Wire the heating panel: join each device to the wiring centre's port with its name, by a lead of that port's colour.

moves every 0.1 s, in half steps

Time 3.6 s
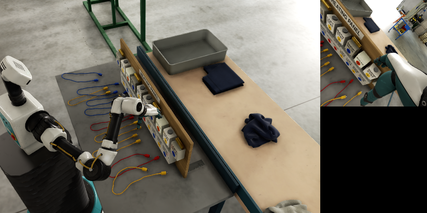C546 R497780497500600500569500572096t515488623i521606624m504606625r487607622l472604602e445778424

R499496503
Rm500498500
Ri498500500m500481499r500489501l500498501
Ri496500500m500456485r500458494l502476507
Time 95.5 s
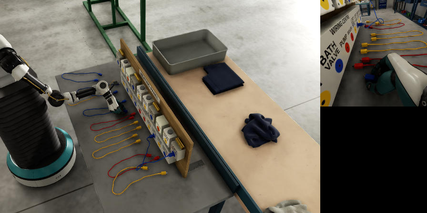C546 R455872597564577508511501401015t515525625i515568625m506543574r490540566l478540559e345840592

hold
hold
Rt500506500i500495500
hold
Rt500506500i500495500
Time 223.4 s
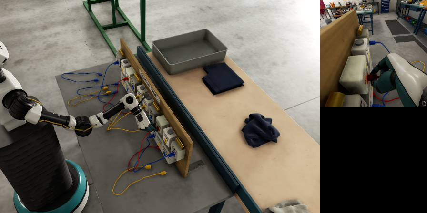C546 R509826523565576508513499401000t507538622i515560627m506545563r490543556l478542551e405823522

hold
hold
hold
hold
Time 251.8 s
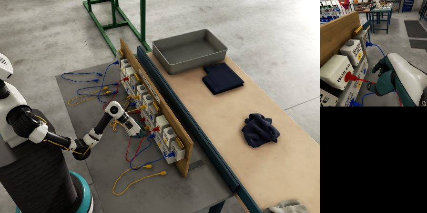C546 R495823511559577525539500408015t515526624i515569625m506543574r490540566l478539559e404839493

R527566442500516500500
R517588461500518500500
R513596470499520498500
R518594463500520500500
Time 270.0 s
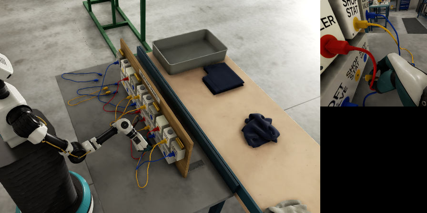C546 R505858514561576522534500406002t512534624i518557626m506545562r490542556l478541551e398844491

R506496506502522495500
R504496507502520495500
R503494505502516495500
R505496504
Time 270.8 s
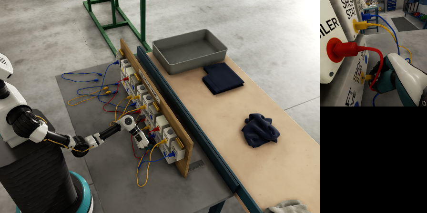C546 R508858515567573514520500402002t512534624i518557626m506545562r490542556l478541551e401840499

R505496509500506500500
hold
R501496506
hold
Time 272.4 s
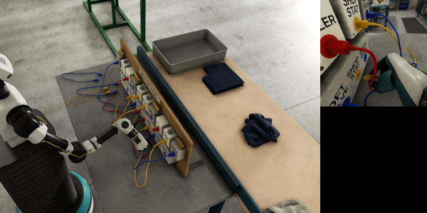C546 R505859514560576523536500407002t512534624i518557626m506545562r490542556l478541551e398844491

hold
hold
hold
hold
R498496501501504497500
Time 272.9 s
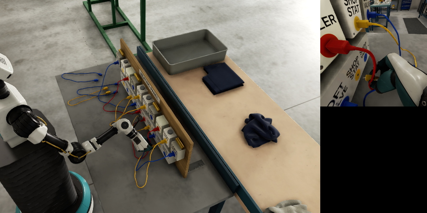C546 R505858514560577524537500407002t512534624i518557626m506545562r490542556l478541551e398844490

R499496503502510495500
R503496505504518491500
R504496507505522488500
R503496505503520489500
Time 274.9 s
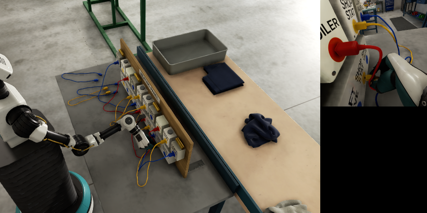C546 R509858516570570513518500402002t511535624i518558626m506545562r490542556l478541551e401840500

hold
R503496510502504499500t507532486i504467482
R505496513502508499500t508534484i505464480
R508496518500508500500
R512500521500504500500t509534484
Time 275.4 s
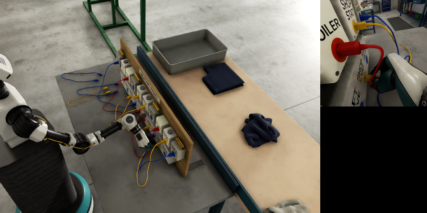C546 R510858517571570509513500401001t510536623i516558626m506545562r490542556l478541551e402838503

R516500521500502500500i507463479
R518500520502500499500
R517500518i508461479
hold
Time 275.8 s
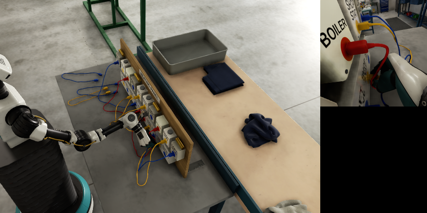C546 R512858518571570508511500401000t506540622i516560627m506545562r490542556l478541551e404835506

R505504513500498500500
R505504513
hold
hold
R506502511
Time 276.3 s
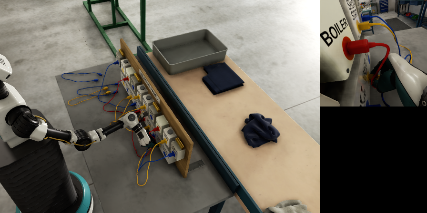C546 R512858518571570507511499401000t506540622i516561627m506545562r490542556l478541551e404835506

R506500511
R509500511
hold
R509502513
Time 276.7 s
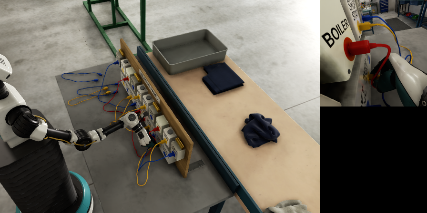C546 R512858518571570507511499401000t505541621i516561627m506545562r490542556l478541551e404835506

R509502513
R509502513
hold
hold
R504500507t513525488i507462481m500500501l500500501
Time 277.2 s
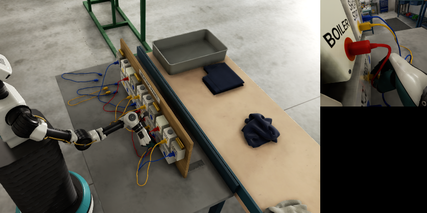C546 R512857518571570507511499401000t505541621i516561627m506545562r490542556l478541551e405834506

R501498502t512510496i504479491m500499505r500499502
R501498497502496499500t509492502i500499498m500499509r500498507l501498505
R502496495502494499500t508486503i498507499m500499509r500498509l501498508
R502494495500492500500t509486503i498508499m500500507
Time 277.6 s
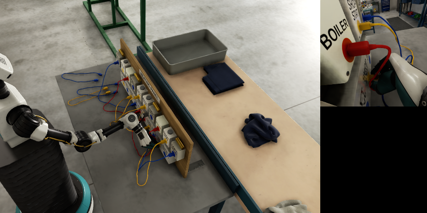C546 R512858518571570510513500401006t510533623i516564626m506544572r490540564l479539557e404836504

R497494495500490500500t508488502i499507499m500500502r500500504
R493492495501488497500t508488502i499503500m500500502
R486490492502486499500t508489501i499500500m500500501
R475488488499484503500t507491501i500499500
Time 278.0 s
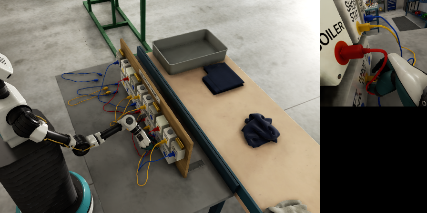C546 R511857516569570516522501402020t517521625i515569625m507544574r490540566l479539559e402839500

R466484484498484505500
R453480478497482506500t498503500
R445468471496478509500t496506500
R445444471496478509500
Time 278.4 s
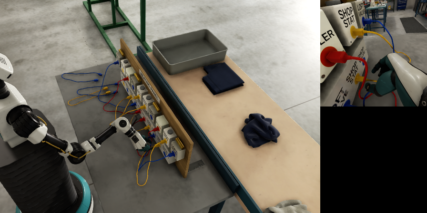C546 R502853512563574523535500406018t516523625i515568625m507544574r490540566l479539559e397845490

R452418476498480508500t498504499
R471402484498488505500
R484396491497492504500
R492400498
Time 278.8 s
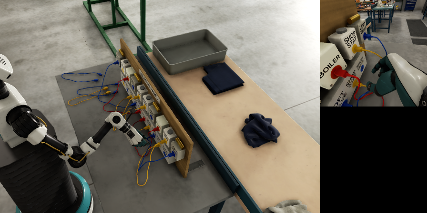C546 R496834509558576527542500409015t515526624i515568625m507544574r490540566l479539559e400843483

R495412498500496500500
R497428499
R496446497
R497468499
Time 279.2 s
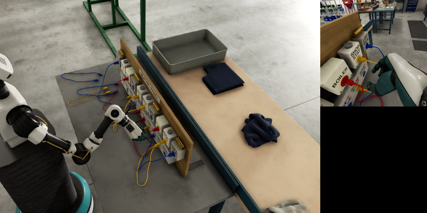C546 R496822508558576528544500410015t515526624i515568625m507544574r490540566l479539559e405839485

hold
hold
hold
B500502500
B502507500
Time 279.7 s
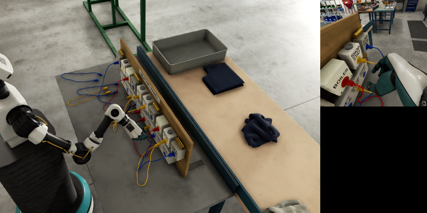C546 R496822508558576528543500410015t515526624i515568625m507544574r490540566l479539559e406838486

B504514500
R494494506 B507523500
B509531501
B511539501
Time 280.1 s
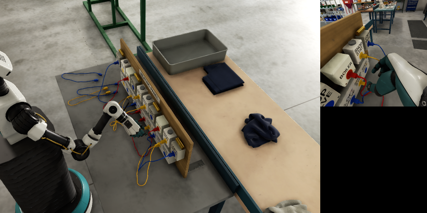C546 R492821516558576528544500410015t515526624i515568625m507544574r490540566l479539559e402838495

B513544501
B515551500
B516556500
B517561501
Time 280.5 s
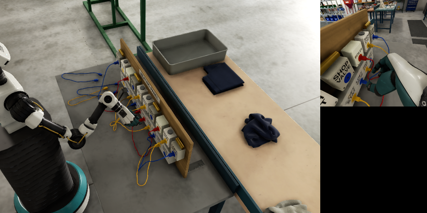C546 R483821536558576528544500410015t515526624i515568625m507544574r490540566l479539559e393838513

B519565501
B520568501
B520569501
B520571501
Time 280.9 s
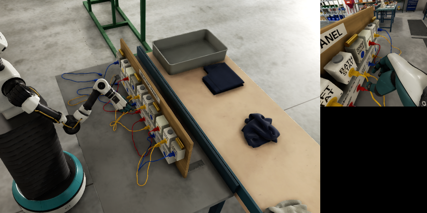C546 R470821563558576528544500410015t515526624i515568625m507544574r490540566l479539559e380838540

B520572501
B520571501
B520570501
B520567501
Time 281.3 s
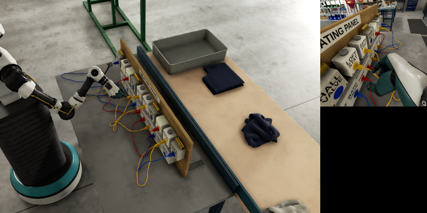C546 R456821591558576529544500410015t515526624i515568625m507544574r490540566l479539559e367838567

B519564501
B517559500
B515554500
B514550501
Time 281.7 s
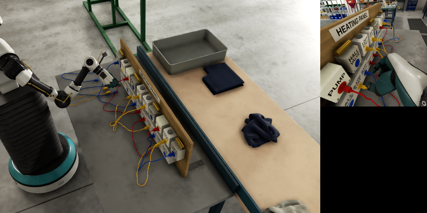C546 R445822615558576529544500410015t515526624i515568625m507544574r490540566l479539559e355838590

B512543501
B510536500
B508529500
B506521500
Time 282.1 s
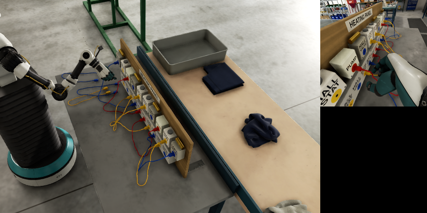C546 R437821630558576529544500410015t515526624i515568625m507544574r490540566l479539559e348838605

B504513500
hold
hold
hold
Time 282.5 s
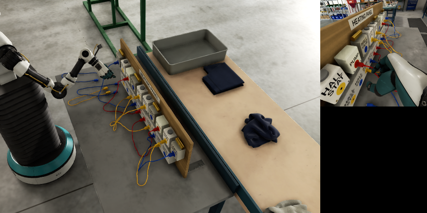C546 R436821633558576529544500410015t515526624i515568625m507544574r490540566l479539559e346838608

R493514504 B500501500
R487534514
R482560521500498500500
R481576520
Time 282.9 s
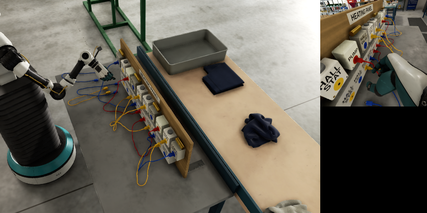C546 R435828635558576529545500411015t515526624i515568625m507544574r490540566l479539559e342841609

R480594518500498500500
R481604520500496500500
R480610522500494500500
R480606522500492500500
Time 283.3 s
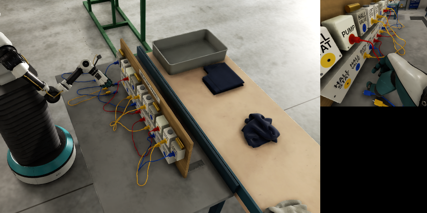C546 R431848639557577530547500412015t515526624i515568625m507544574r490540566l479539559e331848608

R486588517500486500500
R497566511500480500500
R502540504500482500500
R503522501500486500500
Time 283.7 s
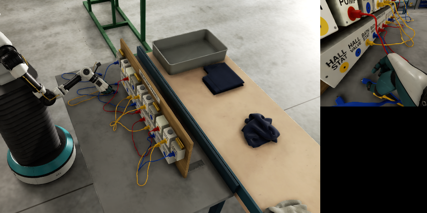C546 R430863641553577536556500417015t515526624i515568625m507544574r490540566l479539559e325851604

hold
R498500501
hold
hold
R503506505
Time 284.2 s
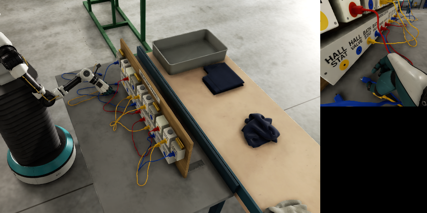C546 R430865641552577538559500419015t515526624i515568625m507544574r490540566l479539559e325851603

R508516510
R511526512500502500500
R511528512
R508522507501502497500
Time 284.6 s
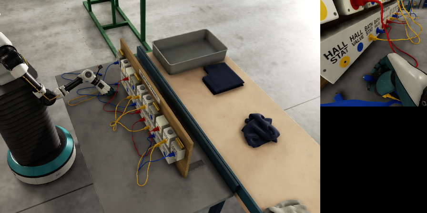C546 R433870643552577537558500419015t515526624i515568625m507544574r490540566l479539559e325851606

R502512504
R498504501
hold
hold
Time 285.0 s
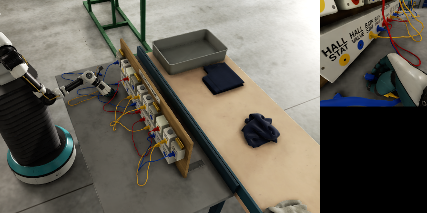C546 R433872644553576537558500418015t515526624i515568625m507544574r490540566l479539559e325851606

R498496501t500503500i500496500
hold
Ri500496500
Rt500502500i500496500
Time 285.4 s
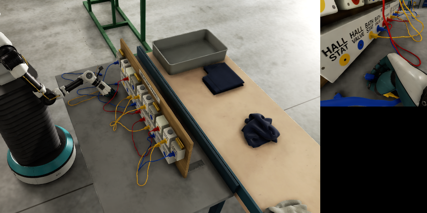C546 R433872644553576537558500418010t515529624i515564625m507544574r490540566l479539559e325851607

Rt499502500i500496500
Rt499503500i500496500
Ri501496500
Rt500503500i501496500
